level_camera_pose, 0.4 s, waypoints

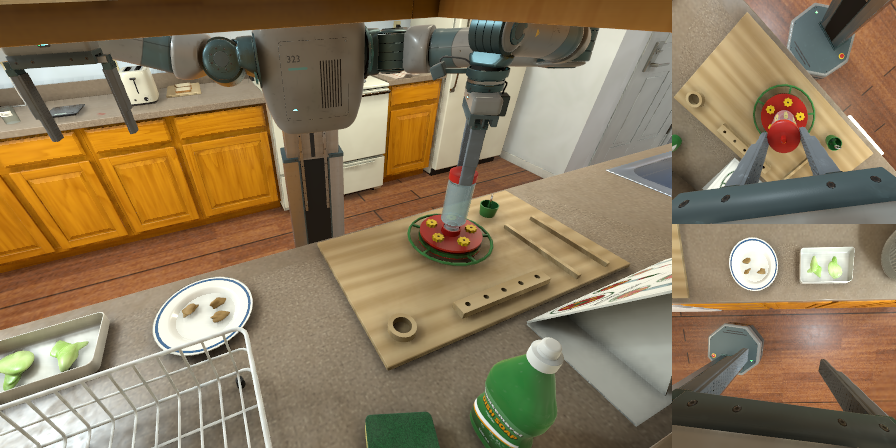R -488 203 614, 0 100 0, -98 0 -22, 128. L 263 313 601, 0 100 -1, 23 1 97, 56. Base. Camera 519, -2 59 81, 100 3 0
R378551404500600500402500478128 L566578400500600499523501597056 B500500500

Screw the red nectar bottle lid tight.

L566580400500600500597500526046
